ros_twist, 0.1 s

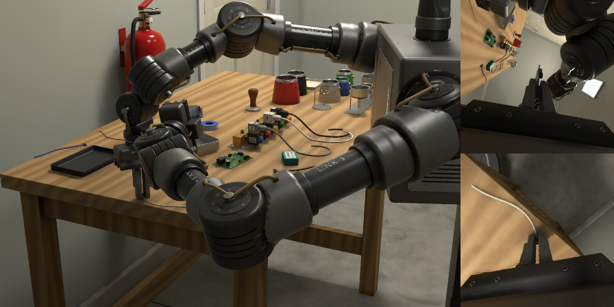R 649 -82 12, 0 0 -100, 83 55 0, 7. L 520 -33 220, -17 -98 6, 17 3 98, 9. Base. Camera 318 1320 634, 9 -93 -35, -100 -9 -1

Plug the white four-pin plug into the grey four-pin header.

right_twist: {linear: {x: -0.005, y: -0.006, z: 0.088}, angular: {x: 0.25, y: 0.06, z: -0.08}}
right_gripper: {position: 0.000}
left_twist: {linear: {x: 0.000, y: 0.000, z: 0.000}, angular: {x: 0.00, y: 0.00, z: 0.00}}
left_gripper: {position: 0.000}
cmd_vel: {linear: {x: 0.000, y: 0.000}, angular: {z: 0.00}}
